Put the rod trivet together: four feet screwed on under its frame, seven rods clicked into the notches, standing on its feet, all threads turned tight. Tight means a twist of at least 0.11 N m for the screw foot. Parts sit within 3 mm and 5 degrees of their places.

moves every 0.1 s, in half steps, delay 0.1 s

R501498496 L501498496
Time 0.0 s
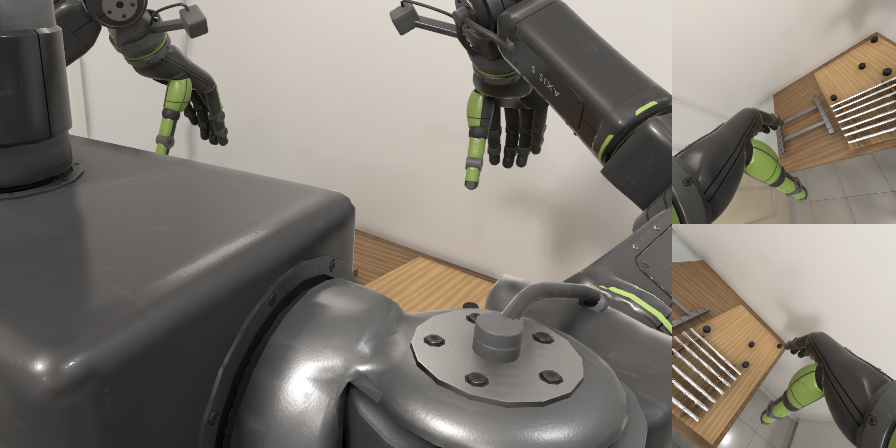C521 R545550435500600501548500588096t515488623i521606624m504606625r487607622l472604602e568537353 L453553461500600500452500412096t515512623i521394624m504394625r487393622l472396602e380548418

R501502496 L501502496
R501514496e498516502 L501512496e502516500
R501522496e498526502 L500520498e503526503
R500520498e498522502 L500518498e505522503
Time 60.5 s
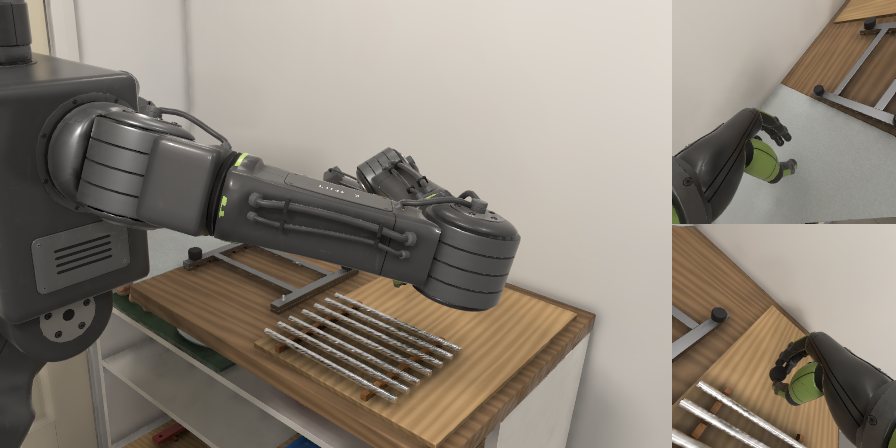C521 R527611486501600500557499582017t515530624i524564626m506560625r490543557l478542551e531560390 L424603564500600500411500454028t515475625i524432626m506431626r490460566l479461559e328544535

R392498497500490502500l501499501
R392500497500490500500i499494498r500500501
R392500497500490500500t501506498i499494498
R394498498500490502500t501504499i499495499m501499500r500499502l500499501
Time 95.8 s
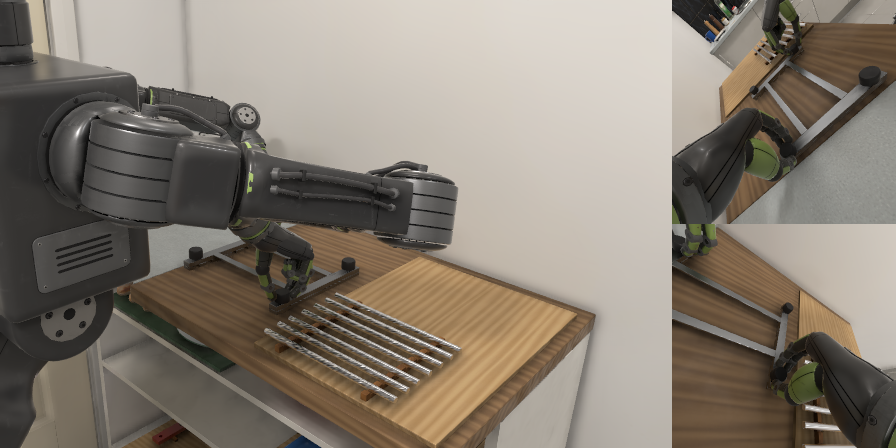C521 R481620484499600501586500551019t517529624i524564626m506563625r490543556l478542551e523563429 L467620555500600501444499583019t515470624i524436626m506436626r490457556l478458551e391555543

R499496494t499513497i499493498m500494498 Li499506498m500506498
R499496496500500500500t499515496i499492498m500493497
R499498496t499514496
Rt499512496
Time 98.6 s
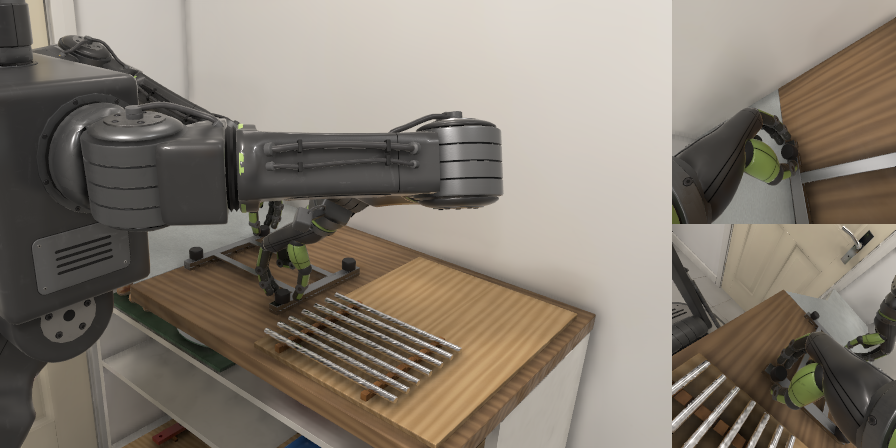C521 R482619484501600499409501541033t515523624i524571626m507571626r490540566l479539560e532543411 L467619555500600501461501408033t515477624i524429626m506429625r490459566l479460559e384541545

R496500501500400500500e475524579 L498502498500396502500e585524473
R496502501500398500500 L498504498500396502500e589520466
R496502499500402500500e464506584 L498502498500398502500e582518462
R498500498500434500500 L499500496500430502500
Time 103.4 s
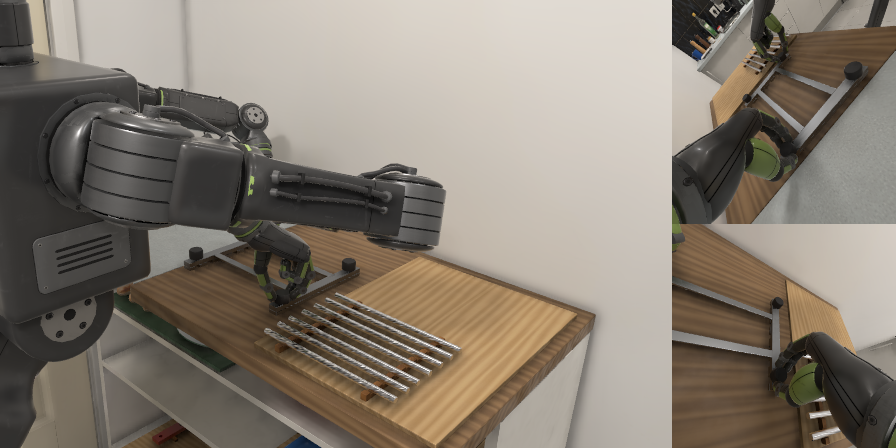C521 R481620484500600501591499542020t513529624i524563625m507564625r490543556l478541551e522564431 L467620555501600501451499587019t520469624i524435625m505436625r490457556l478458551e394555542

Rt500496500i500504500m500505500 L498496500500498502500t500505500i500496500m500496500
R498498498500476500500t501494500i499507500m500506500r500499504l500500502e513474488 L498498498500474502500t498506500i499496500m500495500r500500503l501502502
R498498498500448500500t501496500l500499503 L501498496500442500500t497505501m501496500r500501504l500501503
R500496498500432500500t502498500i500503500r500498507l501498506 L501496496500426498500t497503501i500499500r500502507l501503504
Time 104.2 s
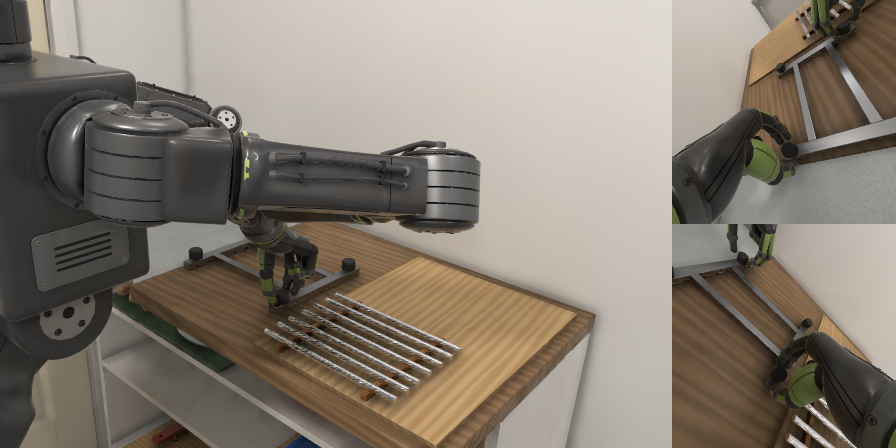C521 R481620484501600500547500588033t514523625i524571625m507571625r490541564l478540557e529553419 L467620555500600502408499538033t515477624i524429626m506429625r490459564l478461558e377551546

R500498498r500499502
R500498500500496500500 L498498498500498500500r500501501
hold
hold
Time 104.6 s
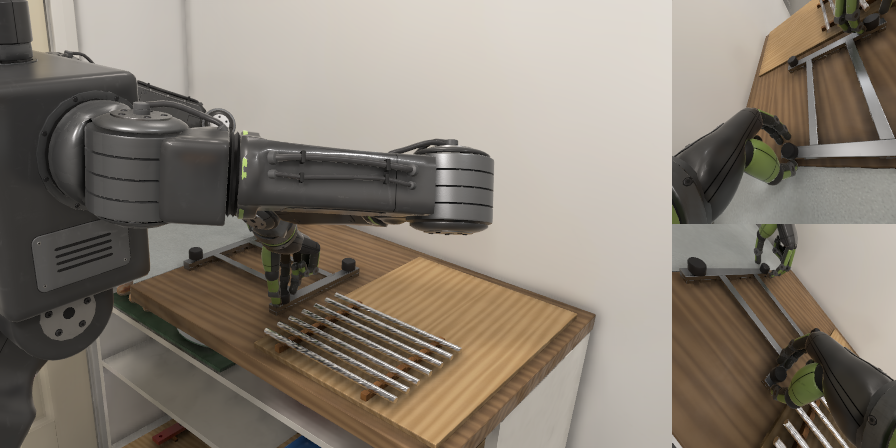C521 R481620484500600500533500594033t514523625i524571625m507571625r490541566l478540559e531551413 L467620555500600501404500527033t515477624i524429626m506429625r490460566l479461559e374549546

R498498498
hold
hold
R498498498
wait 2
R498500498t501505500i500496500m500497500 L497498495t500497500i500505500m500503500
R498500500t501506500i500495500m500495500 L495498495502498500500t500495500i500506500m500505500
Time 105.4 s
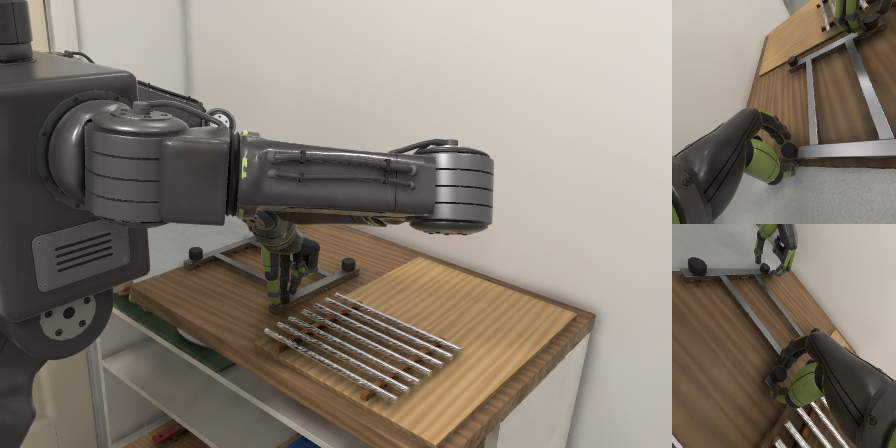C521 R481620483500600500533500594033t515523625i524571625m507571625r490541566l478540559e531551413 L467620555500600501404500528033t515477624i524429626m506429625r490460566l479461559e374549546

Rt500506500i500495500m500495500 Li500506500
Rt500505500i500495500m500495500 Lt500496500i500505500m500505500
Rt500502500i500498500m500498500 L498498498500502500500t500496500m500505500
R498498498500502500500t501513496i499494498m499494498r500500499l501500499 Lt500496500i500501499
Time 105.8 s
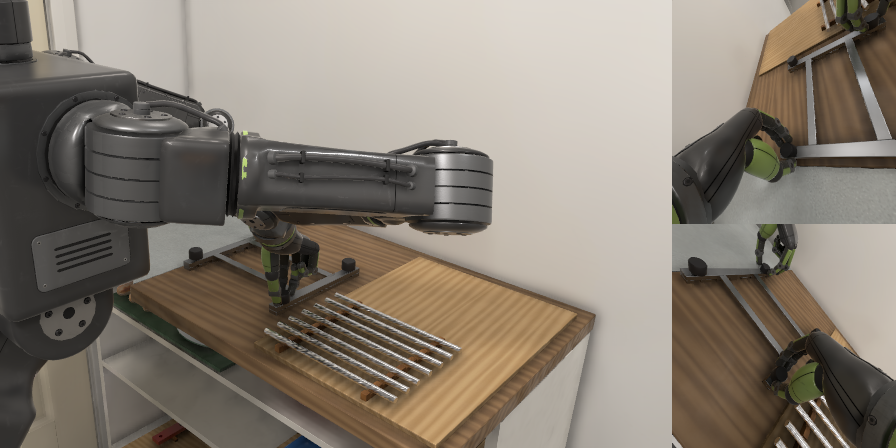C521 R481620484500600500533500594022t515529625i524565626m507565625r490541566l478540559e531551413 L467620554500600502404500527022t515472624i524436626m506434625r490460566l479461559e374548546

Rt503526490i498488496m499489495r500500497l500500497 Lt501489497i499507498m500505498r500500499l500500499
R498498498500508500500t503528488i498487495m499487494l501500497 L498498498500508500500t502478492i498513496m499510495r500500497l500500497
R498498500500540500500t503526490i498486496r500500497 L498498500500540500500t502474490i497515495m499512494l501500497
R498498502500576500500t503524491m500488495r500500497l501501498 L500498500500574500500t502478492i498513496m499510496r500500497
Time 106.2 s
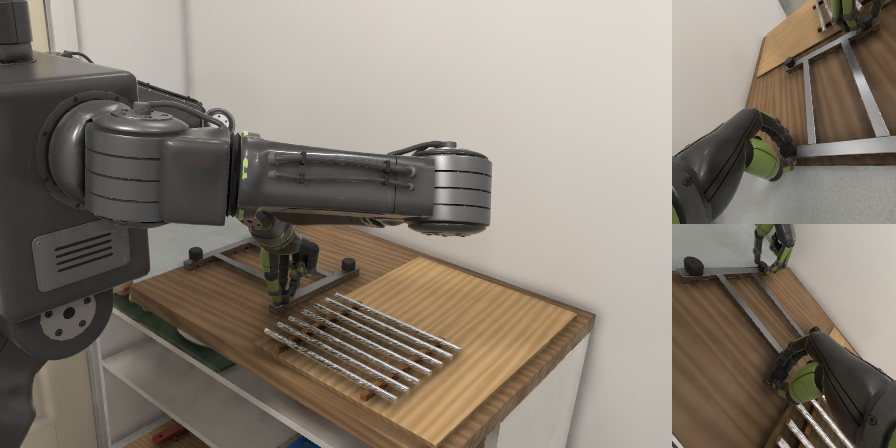C521 R481620483500600500539500592017t514532624i525564625m506565625r490540563l479540557e531552414 L466620554500600502406499533018t516469624i524437626m506436625r490460564l479461558e374549546

R498498502500596500500t505523491i497487496l500500498e461548588 L500498500500596500500t500478492i498514495m500511496r500500497l501499498
R498498502500602498500t508521493i497490497m500488496r500500497l500500498e456540591 L498498500500602500500t497479492i498515495m500509496l500500498
R500496500500572498500t510519494i498493498m499490497l500500498 L497496497500572500500t493481493m501508497r500500497l500500498
Rt513517495i498495498m499491497r500501497l500501498 L497496495500530500500t490483494m501507497r500499497l500500498
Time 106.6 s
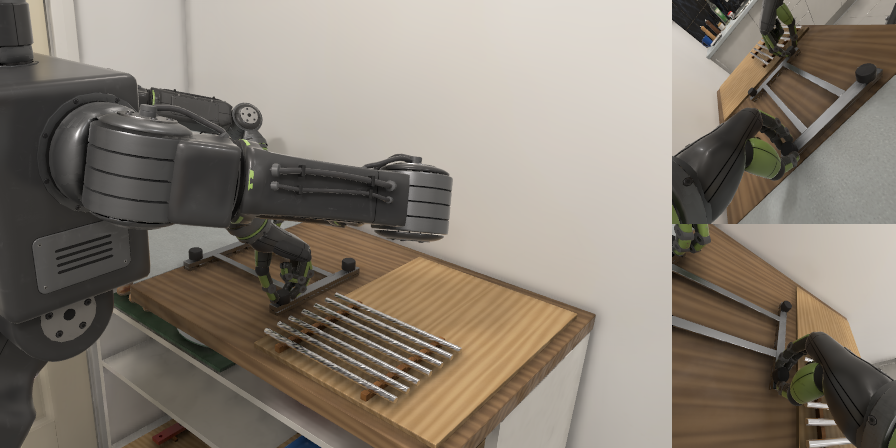C521 R480620484500600501588500547017t508532623i524561625m507566625r490540560l479540554e523561430 L467620554501600501447499585015t524467623i525436626m505439624r490460561l479460555e389556543

Rt514515496i498497499l500501498 Lt487484494l500499498
Rt515513497m499492497r500501498l500501498 Lt485484494i497515495m501505498r500499498l500499498
Rm499491497r500501498 Lt484485495i497514496m501504498r500499498
Rt509513496m500490496l500501499 Li498514496l500499498
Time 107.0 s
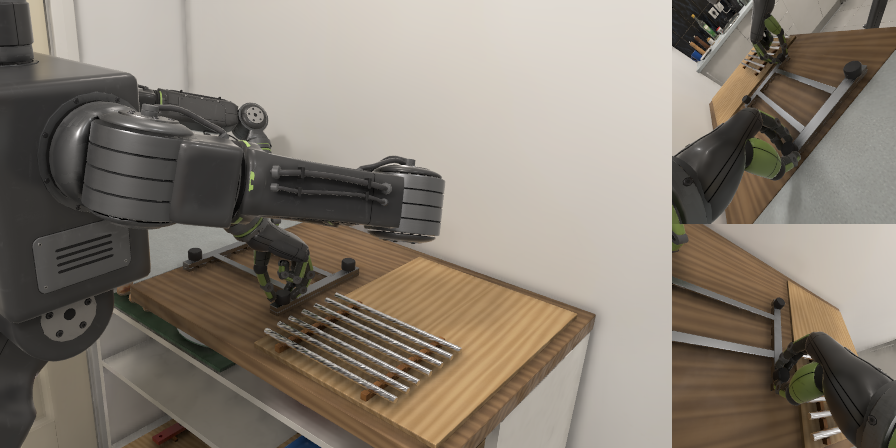C521 R480620484500600501590500543018t513531624i524561625m506566626r490541557l478541552e522562433 L467620554501600501451500587015t525468623i524436626m505439624r490459558l478460553e393556542

R501498496500502500500t502513496m500489496r499501499 Lt488485494i498513496m501504498r500499499
R499498496t498505498i500499499m500495498 Lt499493498i499507498m500502499l500499500
Rt497499500i500501500m499500500r500500501l500499500 Lt510501501i499501500m499499501r500500501l500501501
Rt498497500i500503500m500503500 Lt509504501i499498499m499497500r500501501l500501501
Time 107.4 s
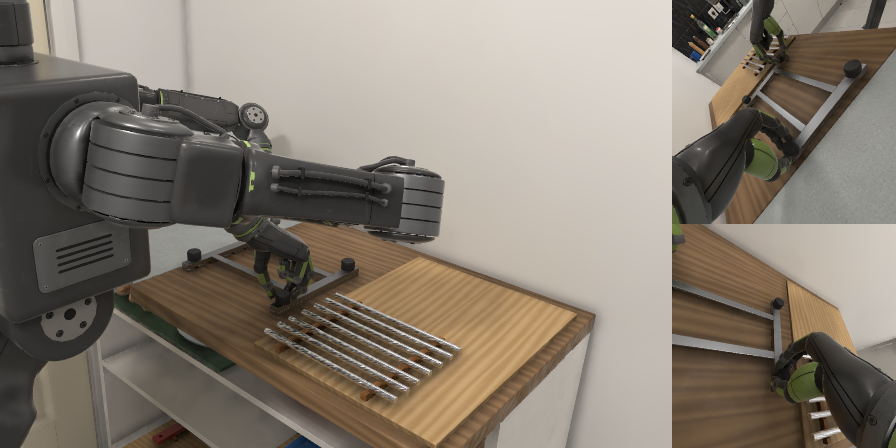C521 R481620484500600501591499542015t520533624i523560625m506566625r490542556l478542551e521562433 L467620554501600501452500588014t509466623i525434626m506440624r490458556l478459551e394556542

Rt499495500i500505500m500504500 Lt509506500i499497499m500495500
Rt498491501i500508501m500506500r500500502l501500501 Lt504508500i499494499m500492500r500500502l501500502
Rt497492501i500507501m500504500r500497503l501499503 Lt499507501m501493501r500500504l501501504
Rm500501500r500498506l501498504 Lt496504501i500498500r500501503l500501503
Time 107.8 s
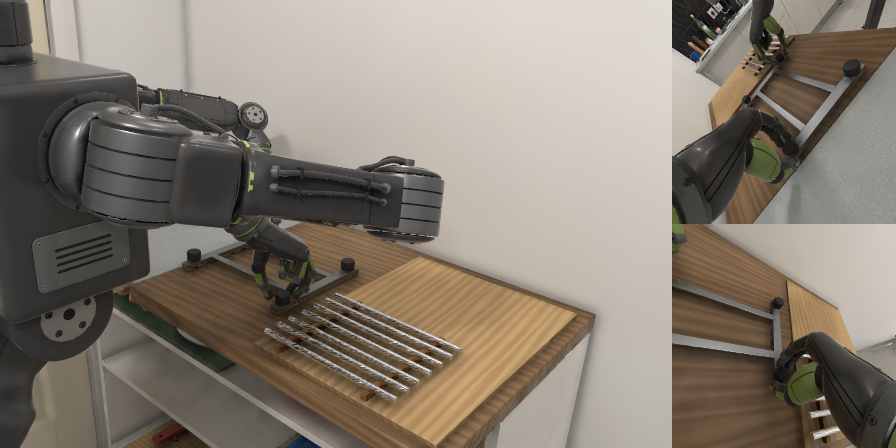C521 R480620484500600501591499542029t518526624i523568625m506572626r490542558l478541552e521562433 L466620554501600501452499588029t520475624i524428626m505432624r490459558l478460553e394556542

Rt498498500m500498500r500500504l500499505 Li500501500r500500502l501502503
Rr500500503e501488504 Li500502500r500500502l501501503
Rt499500500r500500502l500500504 Lt499500500r500500502
Rr500500502e501482506 L498498498i500501500r500500502
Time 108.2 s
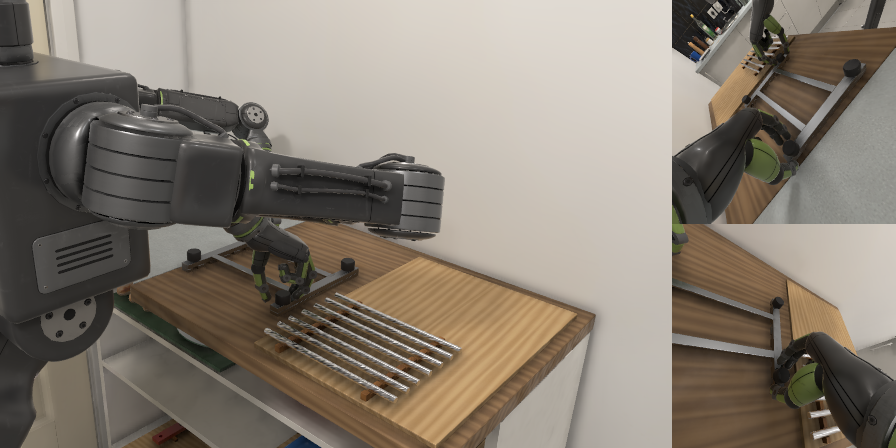C521 R481620484500600501591499542033t516523625i523570625m506571626r490540563l478540557e521562433 L467620554501600501452499588033t516477625i524428626m506430625r490459562l479462557e394556542

Rr500500502 Lr500500502l500500501
R501498496500484500500r500500502e507474495 L498498498500484500500r500500502l500500501
R504498493500458500500 L497498493500454500500r500500502
R506496493500440500500 L495496493500434500500l500499501
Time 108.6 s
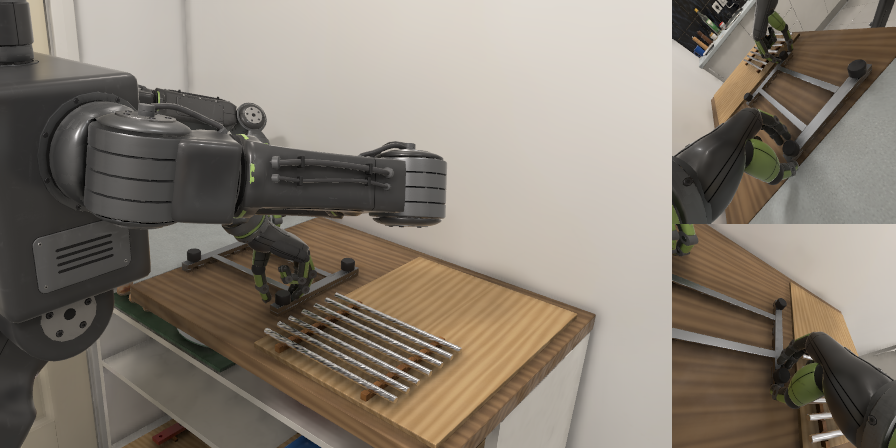C521 R481620484500600501589500546033t515523625i523570625m506571626r490540565l478539559e522558433 L467620554501600501448499586033t516477625i524429626m506430625r490460564l479462559e392556542

R501498494500434500500 L497496493500430500500
R501498496500434500500 L501496496500434500500e443478508
R500498498500434500500 L500498498500438498500
R500498498502448500500 L500498498500454498500
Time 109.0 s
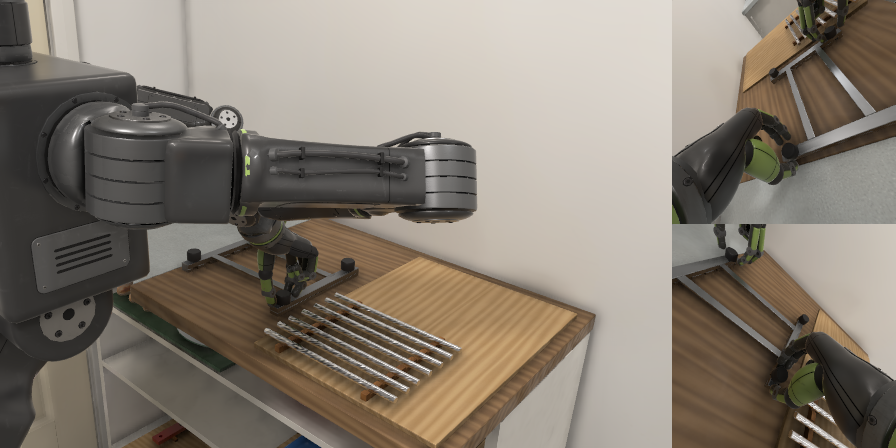C521 R481620483500600500553500585033t515523625i523570625m506571626r490540566l478539559e528551422 L466620554500600502411499546033t516477625i524429626m506430625r490459566l479461559e377554545

R500498498502474500500 L498498498500478500500
hold
hold
hold
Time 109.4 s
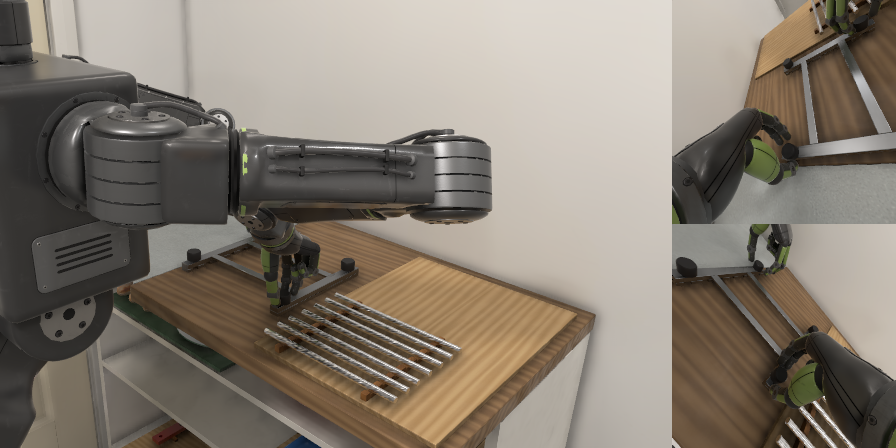C521 R481620483500600501537499593033t515523625i523570625m506571626r490540566l478539559e531549415 L466620554500600502405500531033t516477625i524429626m506430625r490459566l479461560e373551546

hold
R498498498500502500500t500506500i501495500m501494500 L497496495500502500500t499494500i500505500m500504500
L493496492
Rt500506500i500494500m500494500 L495498495t500494500i500506500m500504500
R498498498t500501500i500499500m500499500 Lt500495500i500505500m500504500
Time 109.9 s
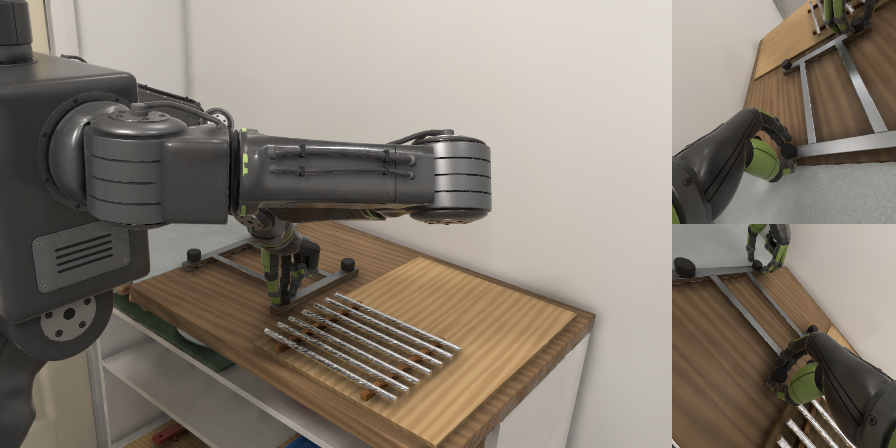C521 R481620483500600501538499592023t516527625i524566626m507565626r490540566l478539559e530549415 L465620553500600501405500532024t515473625i524434626m506433625r490459566l479461560e373551546

Rt501514496i499494498m499493497r500500499l501500499 L500498498500502500500t500499500i500504500m500504500
R498498498500502500500t502527490i498488496m499487494r500500497l501500497 Lt501487496i499506498m500505498r500500499l500500499
Rt503530487i498486495m499485493 Lt503475491i498511496m500509496r500500497l500500497
R500498498500508500500t503527489r500500497l501500497 L498498498500508500500t503473489i498511495m500510495l501500497
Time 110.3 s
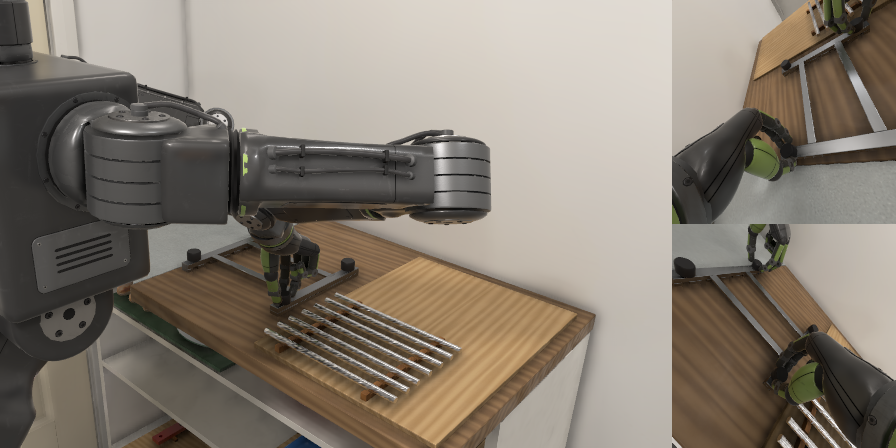C521 R481620483500600501539499592018t516531624i524564625m506564625r490540565l479539558e530549415 L466620553500600502406500533020t515471625i524437626m506436625r490459565l479461559e373551546

R500498500500542500500i498486496m500485494r500500497 L500498500500540500500t502475491i498512496r499500497
R498498502500578500500t502525490i498487496r500500497l500500498 L500498500500576500500t502477492m500511496r499500497l501499498
R497498503500594500500t504524491i498489496m500486494r500500497l500500498e461546586 L500498500500596500500t501476491i498515496m500511496l500500498
R497498503500594500500t508521493i498492497m499488495r500500497l500500498 L498498498500594500500t497477491m500510496r500500497l500500498
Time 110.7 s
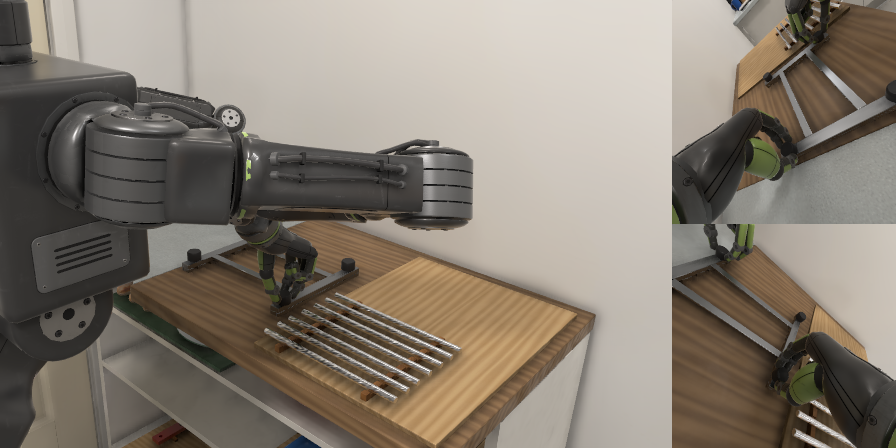C521 R481620483500600501571500571017t509531623i524561625m506565626r490540560l479539555e528554422 L466620553500600501425499566017t521468624i524435625m506437624r490459561l479460556e379555545

R498496500500560498500t513519495i498496499m499489496l500501498 L497498495500560500500t492479492i498515495m500508496l500500498
R498496498498522498500t514516496i499499500m499489496r500501498l500501498 Lt488482494i498514496m500505498r500499497l500499498
Rt511515496m499489496 Lt485484495i499512497m501503499l500499498
R501498496t505512496m499490496l500501499 L497496497500502500500t485485495i499513496r500499498l500499498
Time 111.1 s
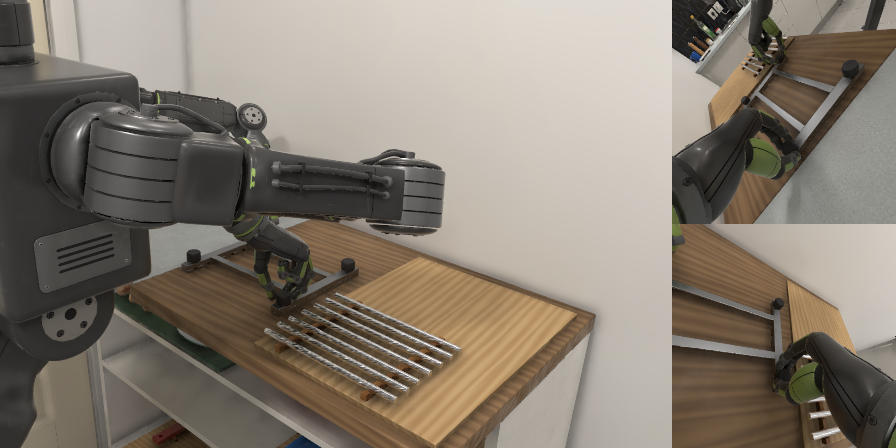C521 R481620484500600501591500542015t516533624i523559624m507566626r491540558l479540552e522560433 L466620553501600501452500588016t524467624i524434626m505439624r490459558l478460553e392557542

Rt499508497m499488495r499501499 Lt487487495i499511497m501503499r500499498
Rt498509497i500499500m499486495l500501499 Lt492490496i498511497m501501499l500499499
Rt499512497i500498500r499502499 Lt500494498i498510497r500498499
Rt499510497i500497499m500490496r500501500 L498496500502500500500t503497499i499507498m500499500r500499500
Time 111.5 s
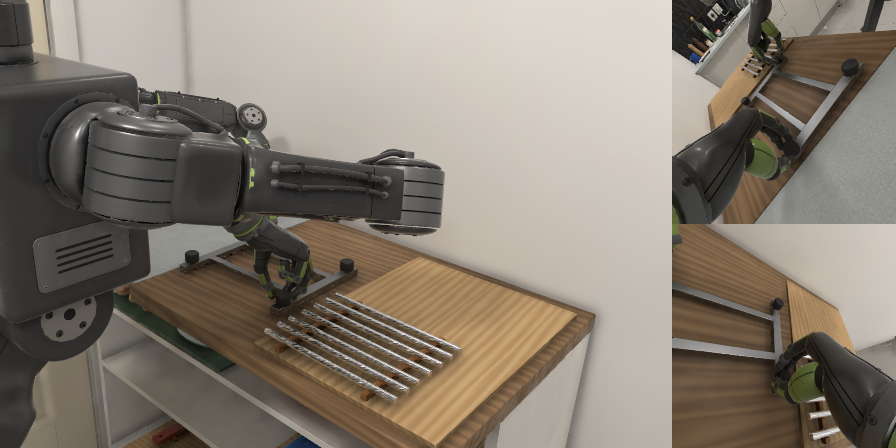C521 R481620484500600500591500542014t518533623i523558624m506565626r490541557l478541551e522560434 L466620553501600500453500588013t509464622i525433626m506440624r490458556l478459551e392558542

Rt500504499i500500499m500497499 Lt501499500i500502499m500500501
Rt500499500i500503500m500502500r500499500l500500501 Lt500501500i500499500r500501500l500501500
Rt500497500i500505501m500504500r500499500 Lt499503500i500497500m500497500r500501500
Rt500495500i500506501m500505500 Lt499505500i500496500m500495499
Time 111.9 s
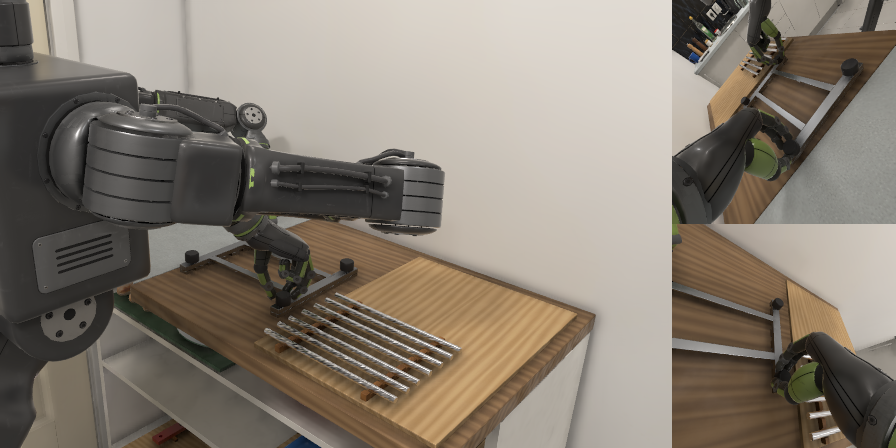C521 R481620484500600500591500542016t518532624i523559624m506567626r490541557l478542551e522560434 L466620553501600501453499588016t510466623i525431626m506439625r490458556l478459551e392557542

Rt498491500i500509501m500506499r500500503l500500502 Lt502510501i499494499m500490500r500501504l501501504
Ri500509501m500503499r500499504l501498505 Lt504509501i499497499m500490501l501501503
Rt498495501i501507501r500501505l501499503 Lt505507501i499500499m500495501r500501507l501501506
Rt498498500r500499505l501497504
